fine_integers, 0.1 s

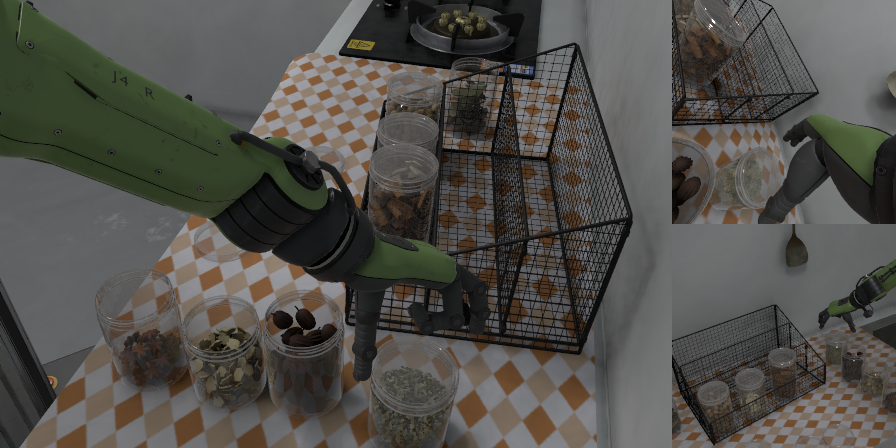R 329 -573 145, 6 -32 -95, 100 -4 8, 96, tips 15 -12 123, 24 105 124, 6 106 125, -10 40 66. Camera 76 -866 605, 37 67 -64, 87 -49 0
32859,-57305,14489,20710,19646,-2550,9600,1503,-1228,12299,2374,10540,12434,613,10630,12534,-983,4009,6600

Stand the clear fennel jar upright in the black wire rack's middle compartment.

32841,-57296,13964,20673,19647,-2320,9600,1492,-1200,12307,2381,10544,12432,543,10631,12533,-984,4001,6599
